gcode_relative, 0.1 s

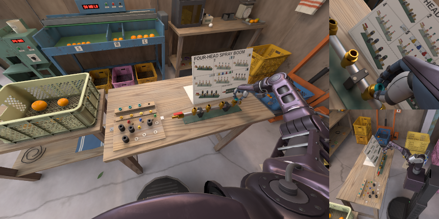R 508 -515 90, 0 0 -100, 91 41 0, 13, tips 12 24 105, 20 49 106, 6 50 105, -9 36 47, -19 36 43. Base. Head -9 52. Camera 125 -15 567, 61 -10 -79, -16 -99 0

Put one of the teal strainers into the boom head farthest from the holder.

G91 G1 X0.6 Y-0.7 Z1.1 A0.0 B0.0 C0.3 S18.8
M100 (thumb) -0.1 -2.7 0.2
M100 (index) 0.1 2.3 0.3
M100 (middle) 0.0 2.3 0.2
